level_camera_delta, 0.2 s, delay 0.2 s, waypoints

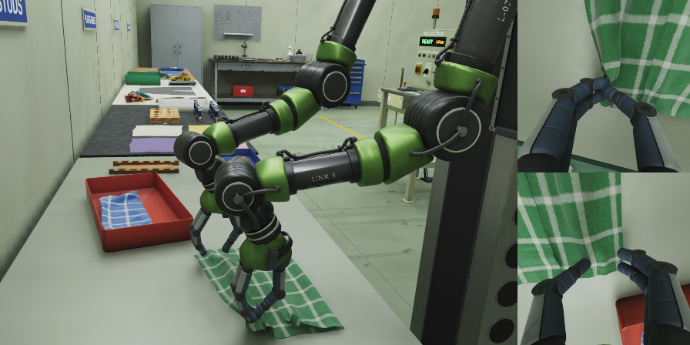R -84 462 945, -10 99 -4, -93 -11 -36, 38, tips 0 -28 145, 12 28 147, -12 27 147. L 9 462 697, -15 99 -4, 95 15 26, 0, tips 0 7 146, 12 -5 146, -12 -5 147. Base. Camera 1316, 1 29 96, 100 -4 0

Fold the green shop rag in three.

R499506500502500494501t500500500i500500500m500501499 L500500500500500500501t500476486i500517491m500517491 B500500500
